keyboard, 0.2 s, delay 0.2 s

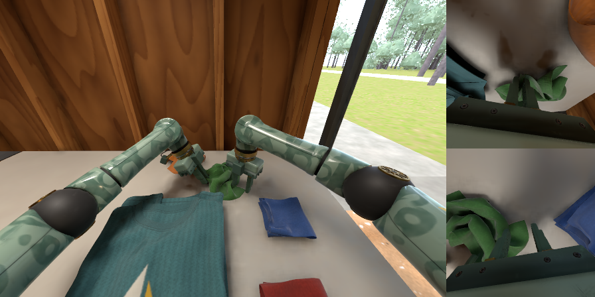R 63 377 421, -4 100 2, 79 5 -61, 43. L -67 375 452, 47 88 1, 29 -16 94, 9. Base. Head 0 29. Camera 1225, 0 48 88, 100 0 0

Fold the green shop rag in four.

R> f5 w1 x4 L> x4
